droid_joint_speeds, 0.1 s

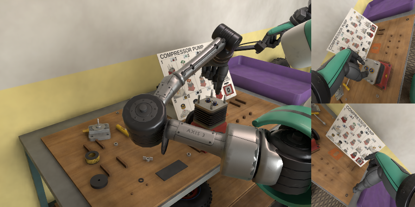R joints 131 91 -79 118 98 -90 19, 419 -345 286, 0 1 -100, 98 19 0, 72, tips 15 -12 123, 15 106 124, 6 44 74, -10 40 66, -21 39 60. L joints 104 35 -63 121 81 -87 43, 418 2 228, 1 1 -100, -75 66 0, 11, tips 15 -28 124, 15 -65 125, 7 -43 74, -10 -40 66, -21 -39 59. Torso joints 197. Base. Camera -67 670 578, 69 -57 -46, -63 -77 1

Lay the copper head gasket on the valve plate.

[-0.07, -0.02, -0.04, 0.04, 0.06, 0.14, -0.14, 0.40, 0.000, 0.071, 0.008, -0.004, -0.076, 0.008, 0.000, 0.000, 0.000, 0.000, 0.000, 0.000, 0.000, 0.000, 0.000, -0.05, 0.26, 0.12, 0.12, 0.12, -0.01, -0.13, 0.88, 0.000, 0.000, 0.000, 0.000, 0.000, 0.000, 0.000, 0.000, 0.000, 0.000, 0.000, 0.000, 0.000, 0.000, 0.000, 0.000, 0.000, 0.000, 0.00]
